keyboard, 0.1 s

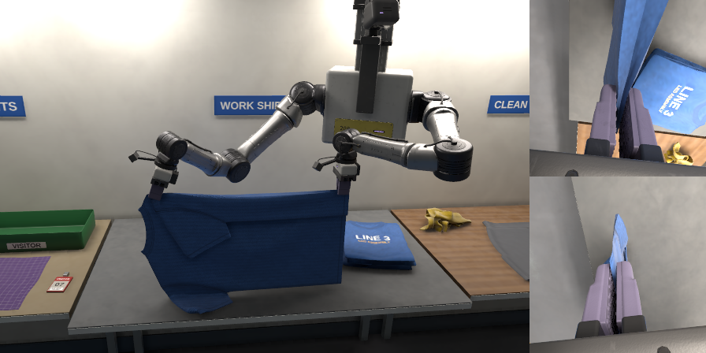R -338 553 1297, -35 94 -4, -13 0 99, 4. L 276 558 1377, 0 100 0, -12 0 99, 8. Base. Camera 944, 1 35 94, 100 -2 0

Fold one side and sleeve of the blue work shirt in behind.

R> a2 f10 w9 x1 L> f10 w10
